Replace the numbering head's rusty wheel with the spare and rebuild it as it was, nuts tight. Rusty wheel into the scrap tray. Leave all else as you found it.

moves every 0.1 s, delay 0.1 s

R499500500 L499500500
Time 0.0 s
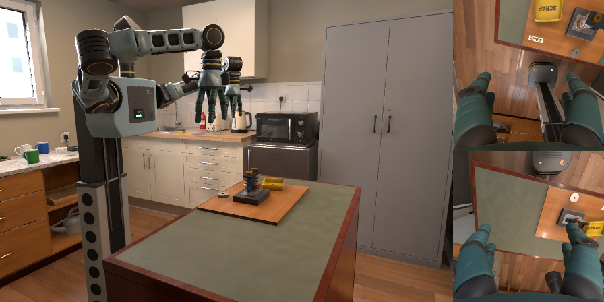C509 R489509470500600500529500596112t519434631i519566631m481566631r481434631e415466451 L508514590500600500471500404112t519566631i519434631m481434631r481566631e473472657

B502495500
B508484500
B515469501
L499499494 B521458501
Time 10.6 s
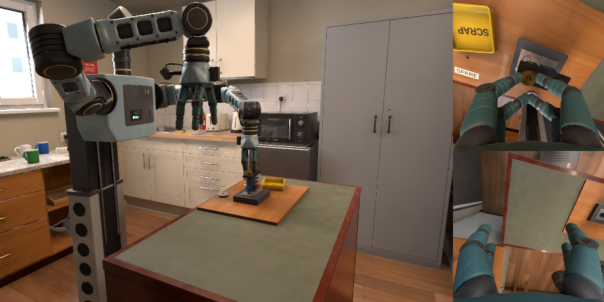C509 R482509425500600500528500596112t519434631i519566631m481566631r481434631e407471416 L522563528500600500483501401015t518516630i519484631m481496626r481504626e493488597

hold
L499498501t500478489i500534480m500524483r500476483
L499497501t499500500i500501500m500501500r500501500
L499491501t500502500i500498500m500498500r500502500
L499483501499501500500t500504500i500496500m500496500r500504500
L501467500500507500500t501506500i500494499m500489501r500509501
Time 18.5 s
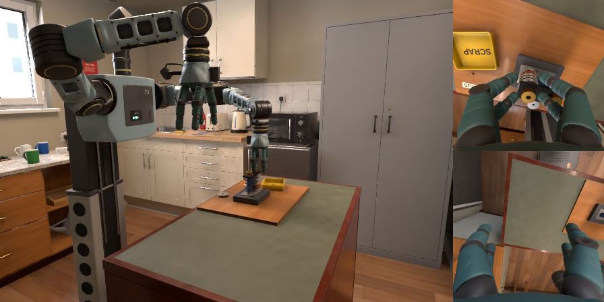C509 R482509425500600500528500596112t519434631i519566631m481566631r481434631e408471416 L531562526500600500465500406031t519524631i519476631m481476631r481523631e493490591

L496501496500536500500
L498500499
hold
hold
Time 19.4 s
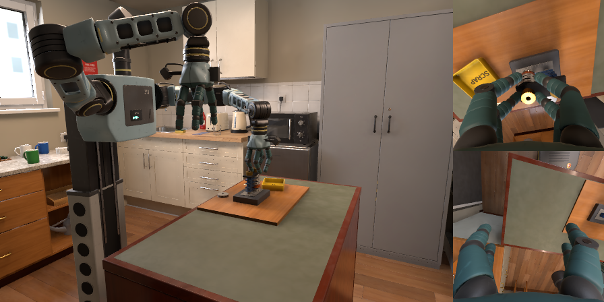C509 R482509425500600500528500596112t519434631i519566631m481566631r481434631e408471416 L530562524500600500431500428012t519514631i519486631m481482632r481518633e493492590

L500500503500488499500t500495496i500511494m500515493r500484492e500496498
L501500504500478499500t500487492i500522487m500527485r500471484
L502500507500460499500t500481490i500528482m500534479r500464478
L503499510500445500500t500486492i500521486m500534479
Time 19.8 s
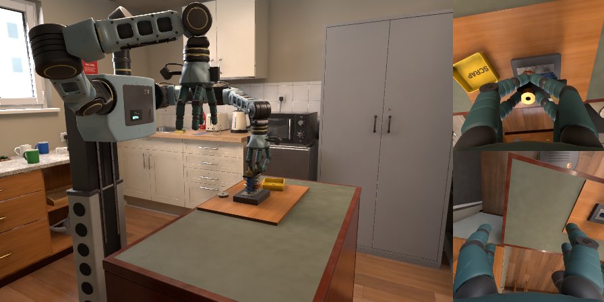C509 R482509425500600500528500596112t519434631i519566631m481566631r481434631e408471416 L530562524500600500443500418000t519508627i519496626m481483631r481516631e493491590

L501499512499434500500t500493497i500511494m500526486r500473485
L499499513499430500500t500501500i500501499m500517492r500481491
L497499513500429500500t500507502i500492503m500508497r500491496
L495499512500428500500t500510503i500486504m500502499r500497498
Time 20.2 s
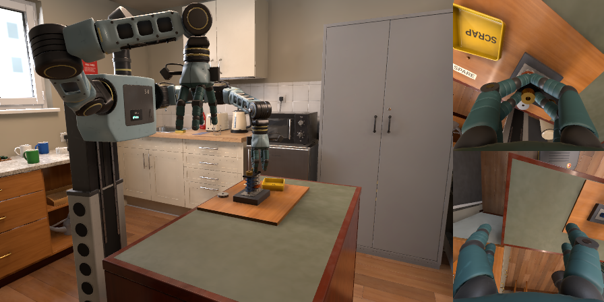C509 R482509425500600500528500596112t519434631i519566631m481566631r481434631e407471416 L531562528500600499514499401000t519509627i519496625m481483631r481516631e493490593

L492499511500428500500e499492508
L491499509500428500500t500496499i500504498m500516494r500483493
L490499507500429501500t500484493i500522488m500529485r500470484
L489499505500429501500t500480490i500529483m500534480r500464479
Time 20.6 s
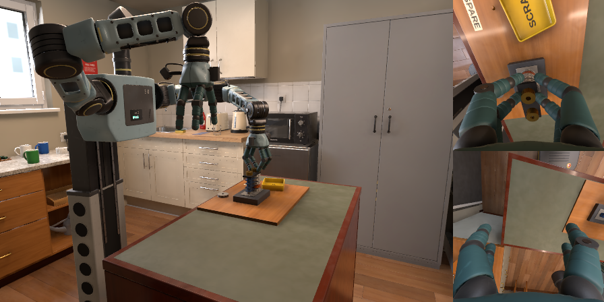C509 R482509425500600500528500596112t519434631i519566631m481566631r481434631e407471416 L529562531501600500583499445009t519514629i519488628m481483631r481517631e493487596

L488499503500429501500i500521487m500534480
L488498501500428500500t500495498i500509496m500526487r500473486
L488498498500428500500t500501500i500500501m500518492r500482492
L488499496500428500500t500508503i500491504m500508497r500491497e499492496
